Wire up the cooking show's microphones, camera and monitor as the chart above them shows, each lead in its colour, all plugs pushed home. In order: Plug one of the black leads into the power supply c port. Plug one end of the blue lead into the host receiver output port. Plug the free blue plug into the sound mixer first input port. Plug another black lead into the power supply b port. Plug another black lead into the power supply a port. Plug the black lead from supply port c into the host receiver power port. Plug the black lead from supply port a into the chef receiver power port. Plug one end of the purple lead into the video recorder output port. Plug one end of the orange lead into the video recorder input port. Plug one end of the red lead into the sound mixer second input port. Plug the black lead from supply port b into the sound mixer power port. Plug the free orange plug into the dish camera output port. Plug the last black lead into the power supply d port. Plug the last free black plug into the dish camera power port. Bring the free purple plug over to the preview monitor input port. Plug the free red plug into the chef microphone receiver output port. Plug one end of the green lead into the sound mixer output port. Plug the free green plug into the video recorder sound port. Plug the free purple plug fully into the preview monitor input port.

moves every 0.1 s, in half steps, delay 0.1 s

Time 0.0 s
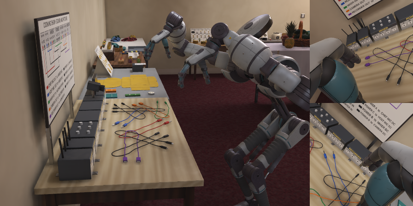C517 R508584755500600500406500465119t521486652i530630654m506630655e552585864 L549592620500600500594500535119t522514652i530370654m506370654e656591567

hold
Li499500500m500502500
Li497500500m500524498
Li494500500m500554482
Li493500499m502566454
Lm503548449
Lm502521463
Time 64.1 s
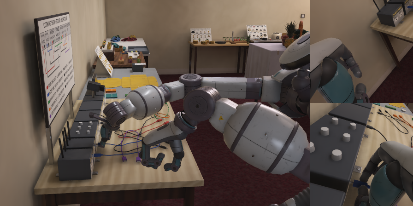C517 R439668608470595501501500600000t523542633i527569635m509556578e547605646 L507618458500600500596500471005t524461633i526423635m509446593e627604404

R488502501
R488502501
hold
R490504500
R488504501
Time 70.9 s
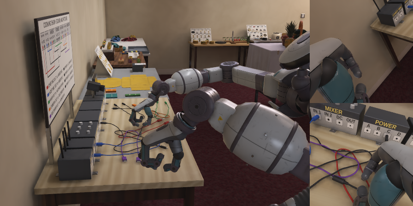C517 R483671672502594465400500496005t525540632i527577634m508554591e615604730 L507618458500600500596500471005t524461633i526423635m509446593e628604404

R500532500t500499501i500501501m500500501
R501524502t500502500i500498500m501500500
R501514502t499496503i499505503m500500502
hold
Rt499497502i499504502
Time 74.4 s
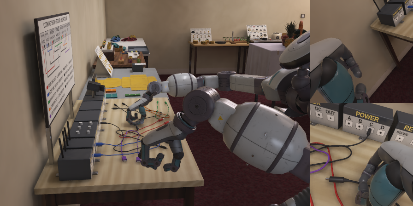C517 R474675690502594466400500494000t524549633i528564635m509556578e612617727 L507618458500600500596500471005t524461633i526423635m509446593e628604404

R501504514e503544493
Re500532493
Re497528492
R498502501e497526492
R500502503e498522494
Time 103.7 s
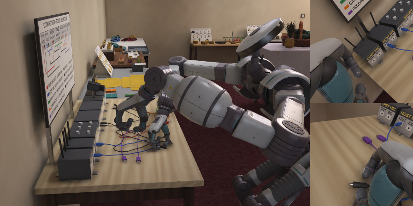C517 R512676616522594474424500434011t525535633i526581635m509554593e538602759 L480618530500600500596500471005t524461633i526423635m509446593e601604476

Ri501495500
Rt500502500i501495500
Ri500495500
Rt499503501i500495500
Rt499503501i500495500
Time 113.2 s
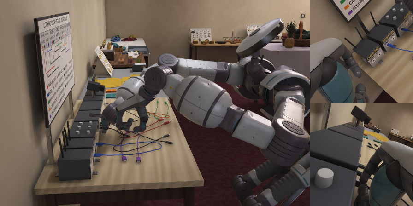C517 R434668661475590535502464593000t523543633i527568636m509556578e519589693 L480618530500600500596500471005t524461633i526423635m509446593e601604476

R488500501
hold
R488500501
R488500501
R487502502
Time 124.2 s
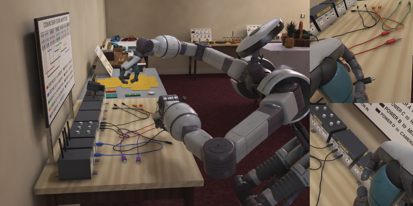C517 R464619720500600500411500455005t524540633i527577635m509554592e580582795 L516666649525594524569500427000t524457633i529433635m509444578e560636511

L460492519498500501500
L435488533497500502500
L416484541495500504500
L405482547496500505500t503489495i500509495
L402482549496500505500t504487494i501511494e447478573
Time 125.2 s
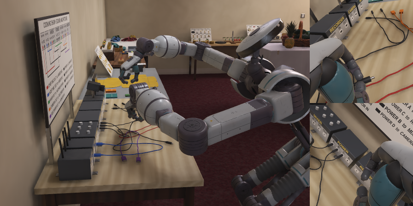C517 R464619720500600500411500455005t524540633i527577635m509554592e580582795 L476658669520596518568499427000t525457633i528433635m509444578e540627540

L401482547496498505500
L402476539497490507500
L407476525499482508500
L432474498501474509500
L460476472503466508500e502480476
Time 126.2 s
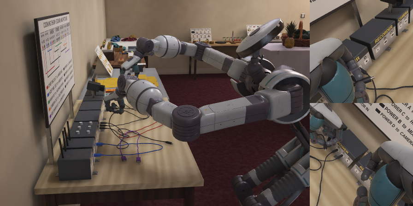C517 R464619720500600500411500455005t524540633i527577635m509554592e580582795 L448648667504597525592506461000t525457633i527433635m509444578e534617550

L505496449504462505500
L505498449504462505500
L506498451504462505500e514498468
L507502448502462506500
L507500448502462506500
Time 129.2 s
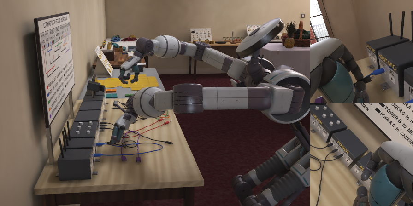C517 R464619720500600500411500455005t524540633i527577635m509554592e580582795 L453661591461585466495535594000t525457633i527433636m509444578e535591547

Le497496510
Lt502485492i503513492
L500502500t502489494i502510494m500500498
Lt501492496i501507496m500500499
L492506499499498496500e497496512
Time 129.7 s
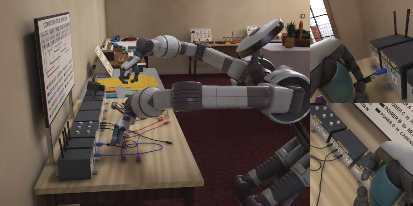C517 R464619720500600500411500455005t524540633i527577635m509554592e580582795 L453662590463586464492536593000t525457633i527433636m509444577e534590549

L482514499500494490500m500500501e492488530
L472518498501490484500e489492543
L468520496501490482500t501489494i502510494m500500501e487504544
L468520496502492486500t502487493i503512493
L468518496501494492500t502485492i503514492
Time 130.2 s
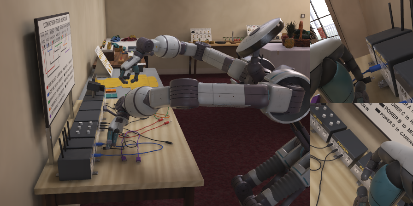C517 R464619720500600500411500455005t524540633i527577635m509554592e580582795 L448666589475589462490536593000t525457633i527432636m509444578e532589557

L478512496t502483491i502516490
Lt502481489i501518488
L498500501500500500500i503517489
Lt502485492i502514491
Lt502489494i502510494m500500498
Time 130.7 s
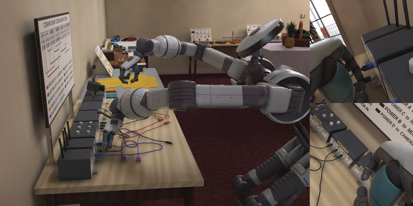C517 R464619719500600500411500455005t524540633i527577635m509554592e580582795 L444668589479590462489536593000t525457633i528432636m509444578e530592561

L500500500500502500500t501492496i501508496m500500499
L497498500500504500500
L492496499500504500500m500500501
L489496498501504502500
L490498500
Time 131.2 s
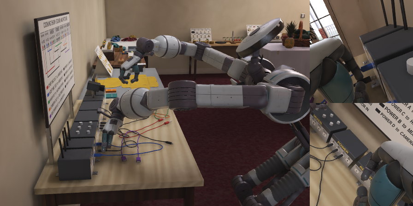C517 R464619720500600500411500455005t524540633i527577635m509554592e580582795 L443668589478590463491536593000t525457633i527432636m509444577e530592561

L493500500
L497502500
L499504498
L499506496
hold
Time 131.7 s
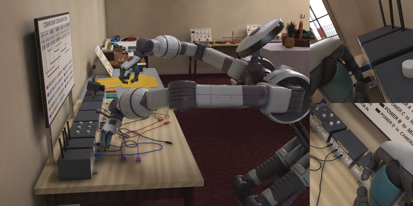C517 R464619720500600500411500455005t524540633i527577635m509554592e580582795 L442668589477590463491535593000t525457633i527432636m509444578e530592561

L497502500
L496500501500498500500
L496498501499496498500t501491496i502508495m500500501
L494498502499494498500t501489495i502510494
L493500500500492500500t502487494i503512493
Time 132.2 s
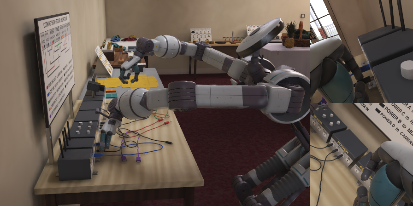C517 R464619720500600500411500455005t524540633i527577635m509554592e580582795 L442668589478590463490536593000t525457633i528432636m509444578e530593562

L493502500500492500500t503485492i503514491
L492502499500492500500t502483491i502516489
L491500501500494500500t504482490i502518488
L492500499500494500500t504481490i504518488
L492500499
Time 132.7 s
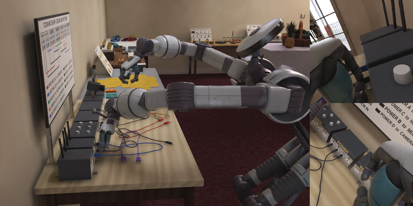C517 R464619720500600500411500455005t524540633i527577635m509554592e580582795 L441668589480590462484536592000t524457633i527432636m509444579e529595566

L490502497
L489502495
L489500495
L489500495
L488502497
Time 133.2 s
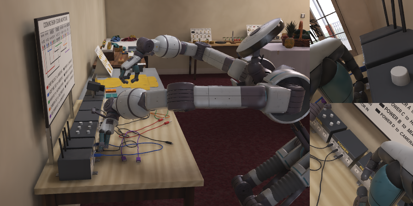C517 R465619720500600500411500455005t524540633i527577635m509554592e580582795 L440668589481590461483536592000t523456632i527432636m509444579e529595567

L488502497
L489502495
hold
hold
L499502498
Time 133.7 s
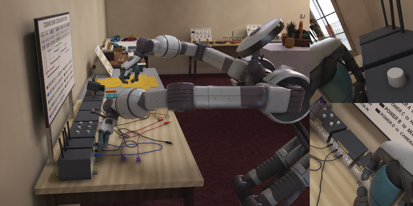C517 R465619720500600500411500455005t524540633i527577635m509554592e580582795 L439668589480590462483536592000t523456632i527432636m509444579e529596567

L506500501e500492500
L506500501
hold
hold
hold
Lt503486493i503514492
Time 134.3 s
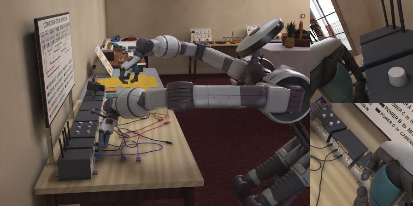C517 R464619720500600500411500455005t524540633i527577635m509554592e580582795 L440668589481590461483536592000t525457633i527432636m509444579e529595567

Lt501495498i501505498
Lt500501500i500499500
hold
L503500500t500501500i500499500
Lt500501500i500499500
Lt500503500i500497500
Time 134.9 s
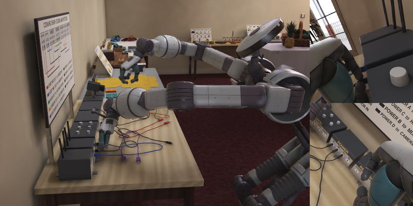C517 R464619720500600500411500455005t524540633i527577635m509554592e580582795 L440667589481590461483536592000t525458633i527431636m509444579e529595567

Lt500506500i499492499m500501504
Lt500504500i499492499m500502508
Lt499501500i499495499m500502509
Li500499500m500501509
hold
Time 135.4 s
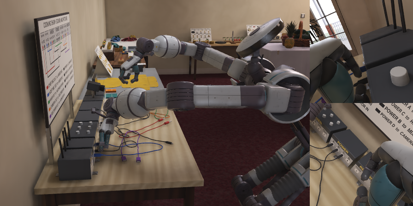C517 R464619720500600500411500455005t524540633i527577635m509554592e580582795 L440668589481590461483536592008t525462633i526422635m509446586e529595567

Lt500498500m500499504
hold
hold
L505482506t500504501i499496500
L513462515
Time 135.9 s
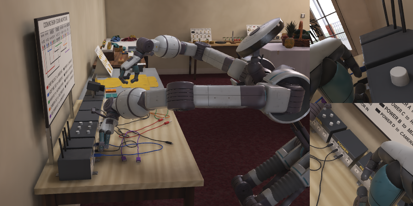C517 R464619720500600500411500455005t524540633i527577635m509554592e580582795 L440668589481590461483536592006t524460633i527423635m509445592e529595567

L528442522t500504500e506456491
L542438524500504500500t500502500e509434489
Re500500500 L542442524501516502500i500499500e516426471
L539458523503530500500e523432456
L535476517504536499500e524432458
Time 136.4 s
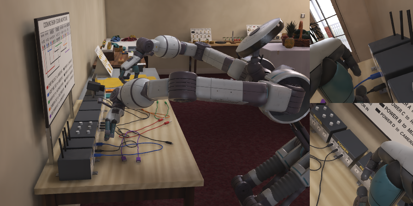C517 R464619720500600500411500455005t524540633i527577635m509554592e580582795 L447655594478590462487535593012t524465633i526419635m509445593e531582563

L528486514504538499500e528432457
L525492511504538499500e526452454
L522488514504540499500e527462448
L523492511505540496500e527478441
L523492511506540498500e526492437
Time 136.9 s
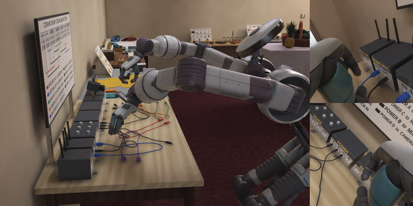C517 R464619720500600500411500455005t524540633i527577635m509554592e580582795 L454650599467591475519533592013t524465633i526418635m509445593e538568551

L523494511504538499500e529492434
L523494511504538499500e529488442
L523496511504540499500e532486442
L521496512506540498500e535486440
L523498511506540498500e535492443
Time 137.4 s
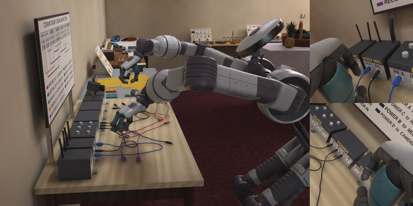C517 R464619720500600500411500455005t524540633i527577635m509554592e580582795 L460649602462592490551530581013t524465633i526418635m509445593e545565536

R500500500 L521498512506540498500e535500440
L520500510504540499500e535518433
L520500510504540499500e536520434
L519500509505540496500e538512440
L520500510505540496500e540504443
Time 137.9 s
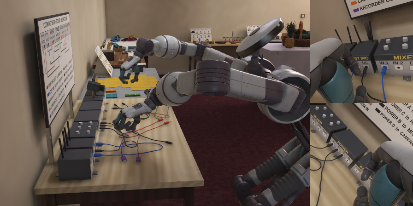C517 R464619720500600500411500455005t524540633i527577635m509554592e580582795 L466649606463593507576527559013t524465633i526418635m509445593e554566521

L520500510505540496500
L518500511505540496500
L517498513505540496500e536536444
L517500510503540498500e534542448
L519502509503540498500e534526455
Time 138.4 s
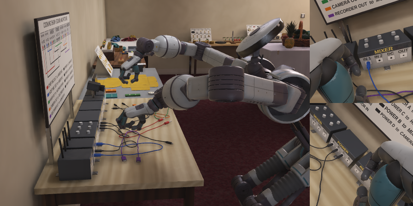C517 R464619720500600500411500455005t524540633i527577635m509554592e580582795 L471648610471593521593523529013t524465633i526418635m509445593e563569508

L517500510505540496500
L517498513504540495500
L517500513502540496500
L517500513502540496500e519508481
L517502513502538496500e515506484
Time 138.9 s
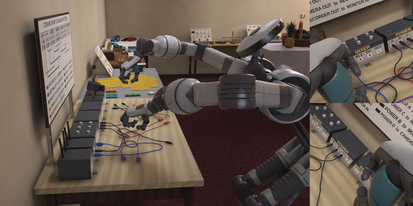C517 R464619720500600500411500455005t524540633i527577635m509554592e580582795 L477649614483594530598520495013t524465633i526418635m509445593e570571500

L517502513503538493500e508500494
L515500514501540494500e505498496
L514500512501540494500e500508497
L515498514501540494500e496524495
L515500514501540494500
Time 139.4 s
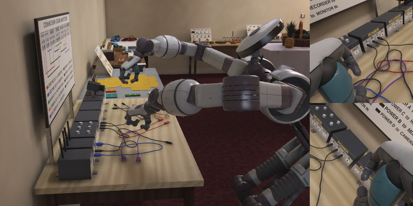C517 R464619720500600500411500455005t524540633i527577635m509554592e580582795 L482649618498594533591516461013t524465633i526418635m509445593e572572498

L516502515501540494500
L516500515500540497500
L516500515499540496500
L517500517499540496500
L519502519499540496500
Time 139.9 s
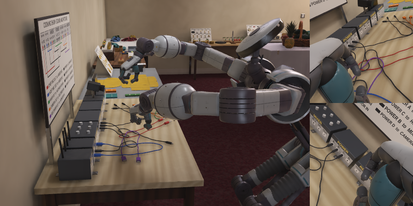C517 R464619720500600500411500455005t524540633i527577635m509554592e580582795 L488648621512595530572513432013t524465633i526418635m509445593e569583498

L517502517498540494500e471534521
L517502517498540494500
L519500519496540495500
L519502519496538495500
L519502519498538497500
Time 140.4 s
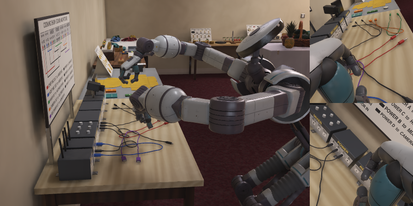C517 R464619720500600500411500455005t524540633i527577635m509554592e580582795 L493649625524595522544509411013t524465633i526418635m509445593e562592503

L519506519498540497500e465514537
L520510520496540498500
L520512520495540496500
L521518519495540496500
L521520519496540498500e464510549
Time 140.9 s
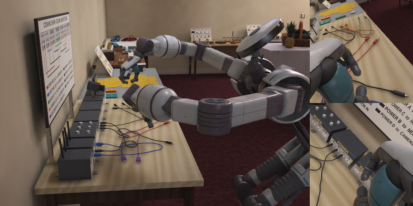C517 R464619720500600500411500455005t524540633i527577635m509554592e580582795 L498650630531595509510506401013t524465633i526418635m509445593e553596513

L521522519496540498500
L521522519494538499500
L522524521494538499500
L520522520494538499500
L520522518494536499500e472504547
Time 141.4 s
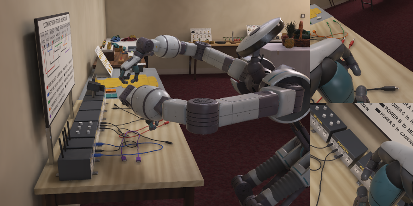C517 R464619720500600500411500455005t524540633i527577635m509554592e580582795 L504656634533594495475503403013t524465633i526418635m509445593e545600525

L518518514496532501500e476500542
L514514512497526500500e485500531
L510508510498518501500
hold
hold
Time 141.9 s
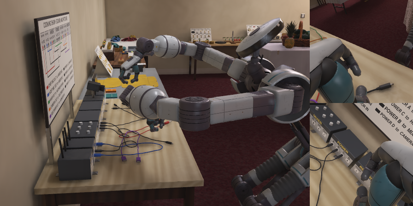C517 R464619720500600500411500455005t524540633i527577635m509554592e580582795 L508660637530594484451501413013t524465633i526418635m509445593e539601534

hold
hold
L513512493499502498500
L525524484
L538536477
L541538475500502500500
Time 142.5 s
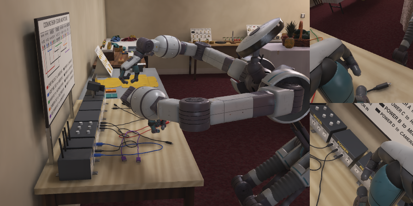C517 R464619720500600500411500455005t524540633i527577635m509554592e580582795 L511663636530594482450500414013t524465633i526418635m509445593e540602533

L538540477e516514471
L529538482500502500500e512512479
L517536490e508514487
L509534496e504518495
L503528498e502516499
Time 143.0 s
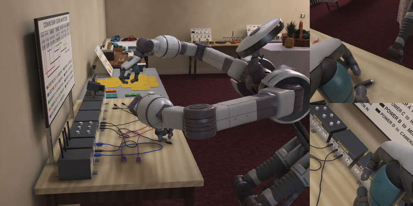C517 R464619720500600500411500455005t524540633i527577635m509554592e580582795 L519672630529594482448500414013t524465633i526418635m509445593e544607526

L502522499e498510504
L500514500
L500506500
hold
hold
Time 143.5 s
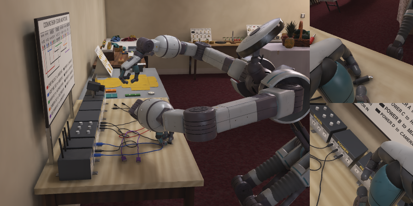C517 R464619720500600500411500455005t524540633i527577635m509554592e580582795 L519677630529594482448500414013t524465633i526418635m509445593e544609526

Lt500497500i500503500
Lt500495500i501505500
hold
Li500504501
Lt499499501i500504501
Li500505501
Lt499498500i500505500
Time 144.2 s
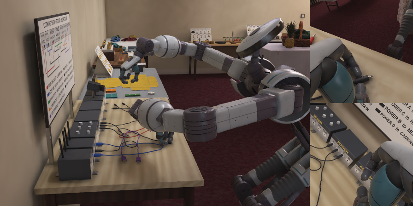C517 R464619720500600500411500455005t524540633i527577635m509554592e580582795 L519677630529594482449500414005t525460633i527425635m509445593e544609526

Lt499497500i500505500
Lt500496501i501505500
Lt499500501i500502500
Lt500494497i501507496m500500499
Lt501486493i503514491m500501496
